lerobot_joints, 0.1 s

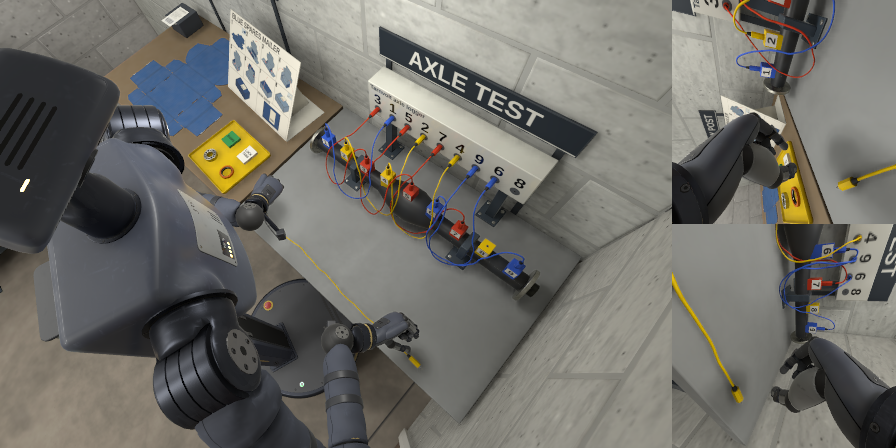R joints 10 55 -76 117 -37 -77 49, 360 -293 89, 34 -66 -67, 89 45 0, 12, tips 15 28 125, 15 66 126, 6 43 74, -10 40 66, -21 39 60. L joints -33 26 -34 125 -53 -98 51, 210 303 108, -21 61 -77, -92 -38 -6, 12, tips 15 -28 125, 15 -66 126, 6 -43 74, -10 -40 66, -21 -39 60. Torso joints 914. Base. Camera 270 -334 1027, 7 42 -91, 88 -46 -14
{"right_j1.pos": 10.4, "right_j2.pos": 54.6, "right_j3.pos": -76.5, "right_j4.pos": 117.0, "right_j5.pos": -36.7, "right_j6.pos": -77.0, "right_j7.pos": 48.6, "right_grip.pos": 12, "right_thumb_x.pos": 15.3, "right_thumb_y.pos": 27.9, "right_thumb_z.pos": 124.5, "right_index_x.pos": 14.9, "right_index_y.pos": 66.0, "right_index_z.pos": 125.6, "right_middle_x.pos": 6.0, "right_middle_y.pos": 43.4, "right_middle_z.pos": 74.1, "right_ring_x.pos": -9.5, "right_ring_y.pos": 40.0, "right_ring_z.pos": 65.7, "right_little_x.pos": -21.1, "right_little_y.pos": 38.9, "right_little_z.pos": 59.5, "left_j1.pos": -32.6, "left_j2.pos": 26.0, "left_j3.pos": -34.3, "left_j4.pos": 125.1, "left_j5.pos": -53.2, "left_j6.pos": -97.6, "left_j7.pos": 50.8, "left_grip.pos": 12, "left_thumb_x.pos": 15.1, "left_thumb_y.pos": -27.6, "left_thumb_z.pos": 124.6, "left_index_x.pos": 15.0, "left_index_y.pos": -65.9, "left_index_z.pos": 125.9, "left_middle_x.pos": 6.4, "left_middle_y.pos": -43.0, "left_middle_z.pos": 73.6, "left_ring_x.pos": -9.7, "left_ring_y.pos": -40.1, "left_ring_z.pos": 66.2, "left_little_x.pos": -21.3, "left_little_y.pos": -39.4, "left_little_z.pos": 59.7, "t1.pos": 913.8, "forward.pos": 0.0, "left.pos": 0.0, "turn_left.pos": 0.0}

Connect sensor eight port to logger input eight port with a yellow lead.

{"right_j1.pos": 8.6, "right_j2.pos": 54.7, "right_j3.pos": -76.2, "right_j4.pos": 111.7, "right_j5.pos": -37.5, "right_j6.pos": -76.5, "right_j7.pos": 54.7, "right_grip.pos": 12, "right_thumb_x.pos": 15.2, "right_thumb_y.pos": 28.0, "right_thumb_z.pos": 124.5, "right_index_x.pos": 14.8, "right_index_y.pos": 65.6, "right_index_z.pos": 125.5, "right_middle_x.pos": 5.9, "right_middle_y.pos": 43.5, "right_middle_z.pos": 74.4, "right_ring_x.pos": -9.5, "right_ring_y.pos": 40.1, "right_ring_z.pos": 65.7, "right_little_x.pos": -20.9, "right_little_y.pos": 38.9, "right_little_z.pos": 59.6, "left_j1.pos": -35.1, "left_j2.pos": 26.1, "left_j3.pos": -39.4, "left_j4.pos": 119.2, "left_j5.pos": -58.6, "left_j6.pos": -95.8, "left_j7.pos": 52.3, "left_grip.pos": 12, "left_thumb_x.pos": 15.2, "left_thumb_y.pos": -27.8, "left_thumb_z.pos": 124.6, "left_index_x.pos": 14.8, "left_index_y.pos": -65.6, "left_index_z.pos": 125.8, "left_middle_x.pos": 6.3, "left_middle_y.pos": -43.2, "left_middle_z.pos": 73.2, "left_ring_x.pos": -9.7, "left_ring_y.pos": -40.1, "left_ring_z.pos": 66.3, "left_little_x.pos": -21.2, "left_little_y.pos": -39.4, "left_little_z.pos": 59.7, "t1.pos": 913.0, "forward.pos": 0.2, "left.pos": 0.0, "turn_left.pos": 0.0}
